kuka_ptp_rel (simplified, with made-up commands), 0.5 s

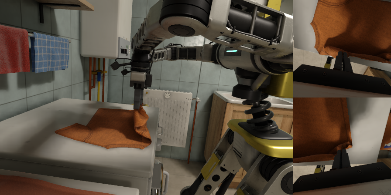R joints 89 53 -97 112 -95 82 56, 411 -215 910, 2 0 -100, 6 -100 0, 4. L joints 101 14 -103 94 -81 79 74, 421 1 951, 1 1 -100, -7 -100 -1, 4. Torso joints 410. Base. Camera 411 627 1120, -4 -98 -22, -100 2 8

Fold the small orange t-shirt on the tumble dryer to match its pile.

R: PTP_REL {A1 -2.74, A2 -12.52, A3 -0.32, A4 -24.31, A5 12.54, A6 9.94, A7 -12.91}
R: GRIP(5.9)
L: PTP_REL {A1 -8.65, A2 -11.17, A3 -0.34, A4 -31.33, A5 7.09, A6 10.78, A7 -33.56}
L: GRIP(6.4)
